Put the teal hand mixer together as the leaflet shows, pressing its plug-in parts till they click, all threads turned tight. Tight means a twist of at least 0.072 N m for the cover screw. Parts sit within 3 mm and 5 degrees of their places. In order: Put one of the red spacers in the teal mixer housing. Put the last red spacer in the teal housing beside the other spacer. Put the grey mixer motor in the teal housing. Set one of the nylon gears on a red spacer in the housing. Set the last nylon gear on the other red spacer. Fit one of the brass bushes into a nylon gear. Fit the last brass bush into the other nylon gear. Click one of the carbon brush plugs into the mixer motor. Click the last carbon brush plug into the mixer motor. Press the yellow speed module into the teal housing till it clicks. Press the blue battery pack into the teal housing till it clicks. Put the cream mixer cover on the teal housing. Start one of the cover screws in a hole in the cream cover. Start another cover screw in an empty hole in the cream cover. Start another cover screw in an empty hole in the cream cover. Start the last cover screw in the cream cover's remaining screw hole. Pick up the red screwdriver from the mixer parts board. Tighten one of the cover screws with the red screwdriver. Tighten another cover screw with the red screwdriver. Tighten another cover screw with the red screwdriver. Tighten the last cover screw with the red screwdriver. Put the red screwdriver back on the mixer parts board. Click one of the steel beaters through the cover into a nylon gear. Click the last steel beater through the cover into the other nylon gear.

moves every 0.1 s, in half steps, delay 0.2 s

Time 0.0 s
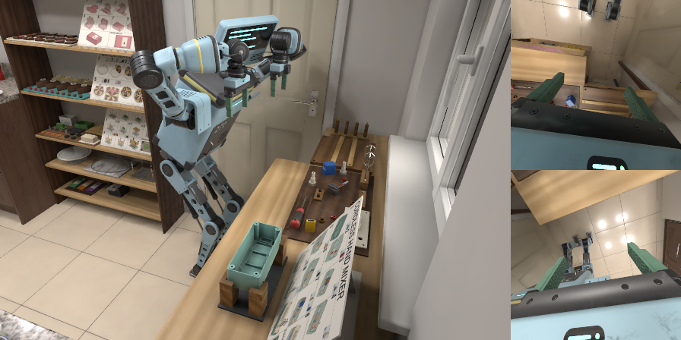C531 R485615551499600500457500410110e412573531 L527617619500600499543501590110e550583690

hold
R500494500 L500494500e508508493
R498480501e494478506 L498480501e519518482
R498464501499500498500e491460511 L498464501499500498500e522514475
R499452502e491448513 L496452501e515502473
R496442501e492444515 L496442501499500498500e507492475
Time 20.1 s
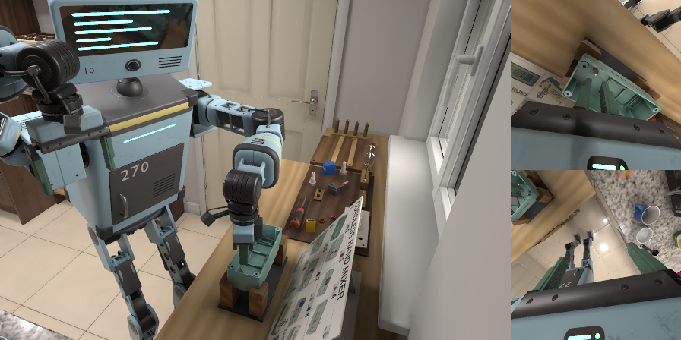C531 R417591389499600500435500424110e341543395 L495658407500600500500500600017e512601483

L584494583e554494586
L587494586e548496590
L587498586
L585502587
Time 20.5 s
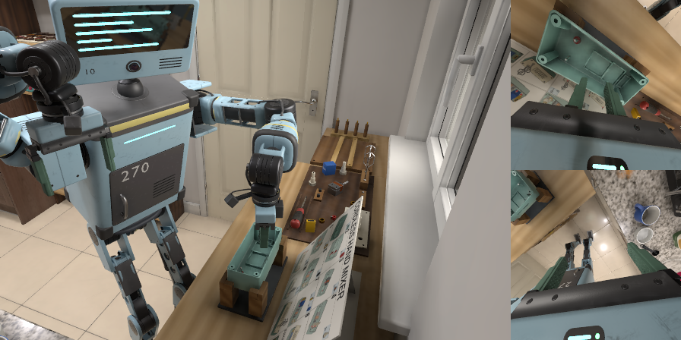C531 R417591389499600500435500424110e341543395 L510655422500600500500500600032e522598498

L586498584
L587500586
L587504586502500501500
L585506587
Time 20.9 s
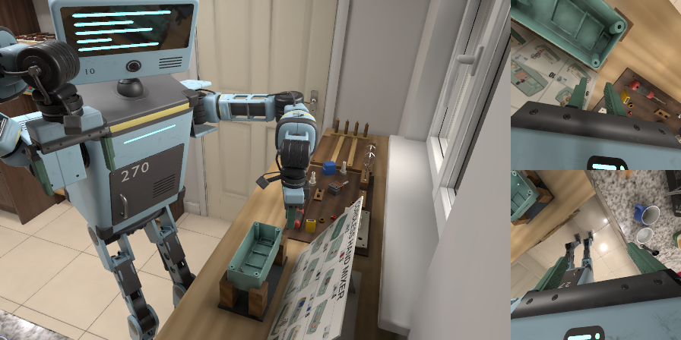C531 R417591389499600500435500424110e341543395 L526654439500600499500501600032e530598518

L586506584e506502574
L587508586e502500568
L586508584
L585512585500500500500
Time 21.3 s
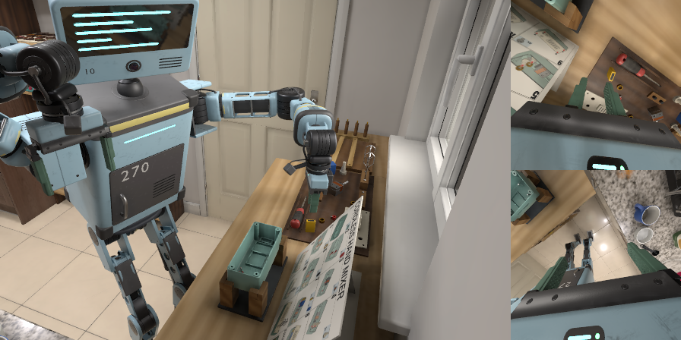C531 R417591389499600500435500424110e341543395 L545655458500600500500500600032e532600535

L584518583
L578520578
L560524559
L538526536
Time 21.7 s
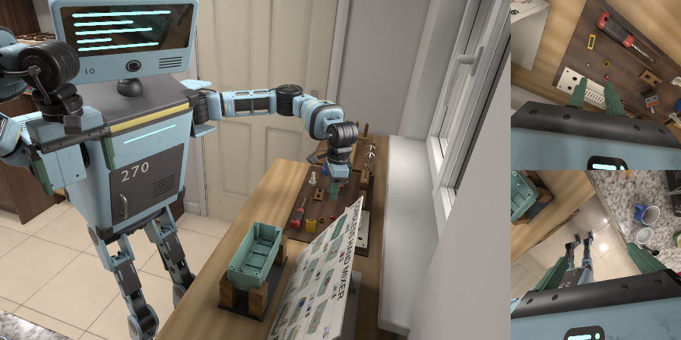C531 R417591389499600500435500424110e341543395 L566658479499600500500500600032e532602548

L518518518
hold
hold
hold
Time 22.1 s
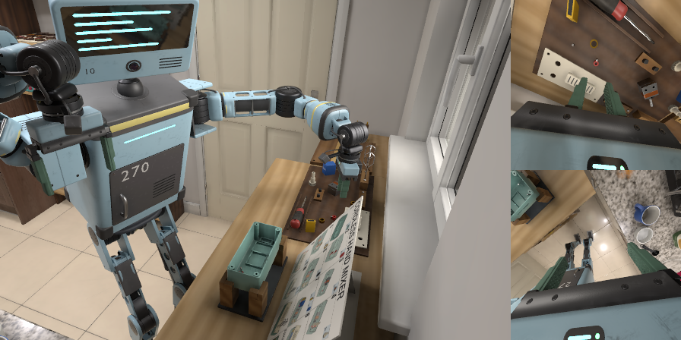C531 R417591389499600500435500424110e341543395 L576663488499600500500500600032e531604551

L498520499
L495544497
L495568497
L494578495e500522494
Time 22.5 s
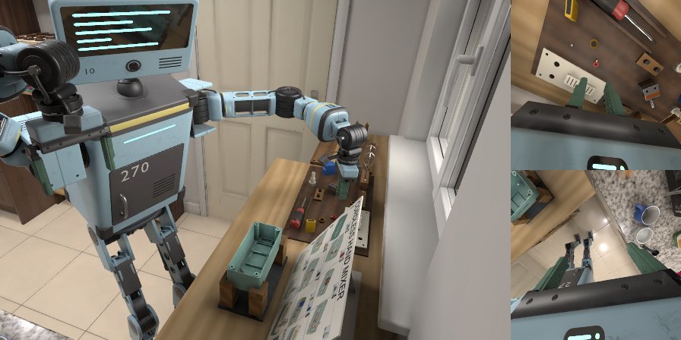C531 R417591389499600500435500424110e341543395 L575666488500600500500500600032e531605551

L495570497
L498548499
L498526499
L498508499
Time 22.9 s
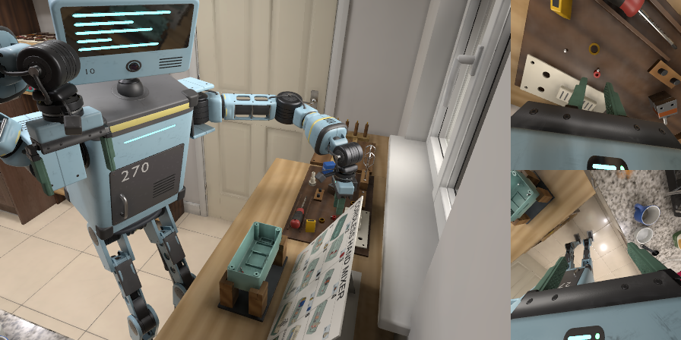C531 R417591389499600500435500424110e341543395 L574681488500600500500500600032e532610550

hold
hold
L492514502500498500500
L486528502
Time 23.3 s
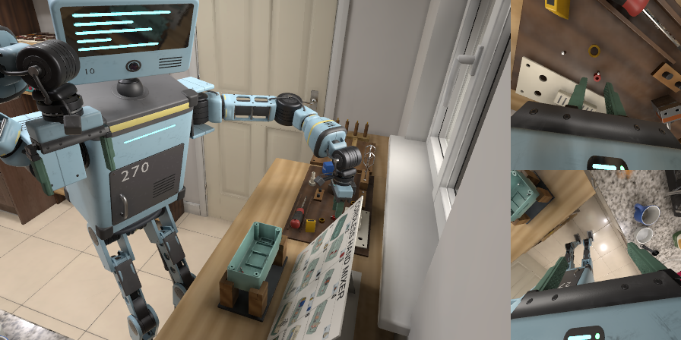C531 R417591389499600500435500424110e341543395 L574683487500600500500500600032e532611550

L488534502
L496528499
L498518501
hold
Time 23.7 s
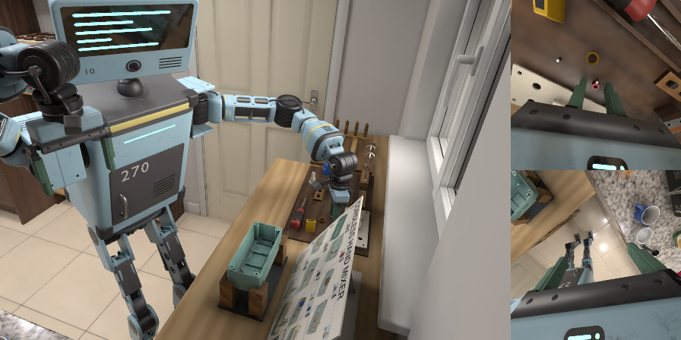C531 R417591389499600500435500424110e341543395 L572689488500600500499500600032e531613550

hold
L500504500500500500468
hold
hold
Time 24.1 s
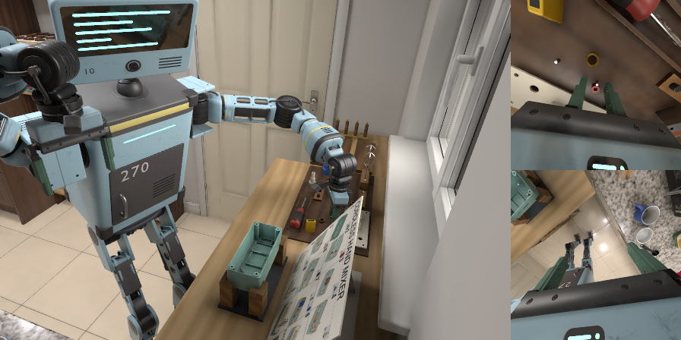C531 R417591389499600500435500424110e341543395 L572690488500600500499500600032e531614550

hold
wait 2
L499488502
L498468499502504499500
L486436483500510500500
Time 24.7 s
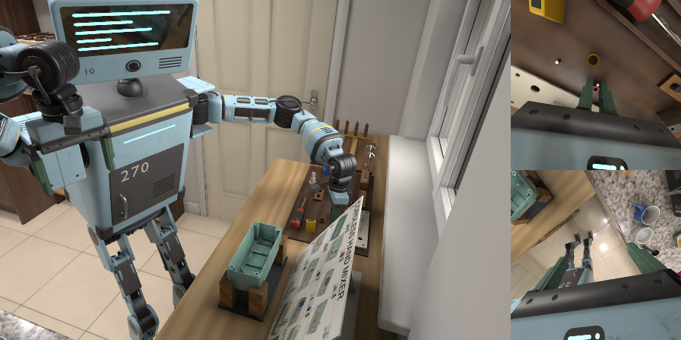C531 R417591389499600500435500424110e341543395 L572690487500600499499501600012e531614550

L474418470501514502500
L459416450500516500500
L443426432500518500500
L436438421500520500500e504468453
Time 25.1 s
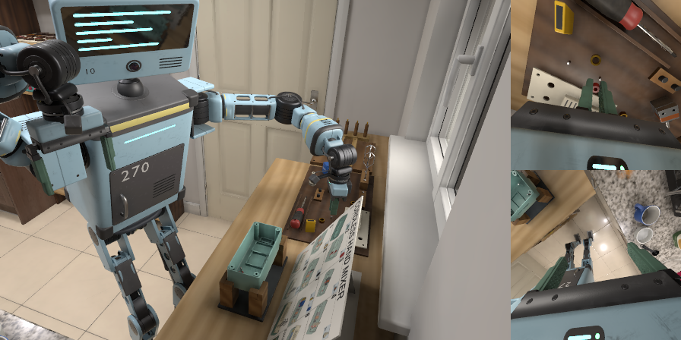C531 R417591389499600500435500424110e341543395 L570680485500600500504500600012e532610551

L432448416501520502500
L427456413501520502500
L425464412500520500500
L424470410500520500500
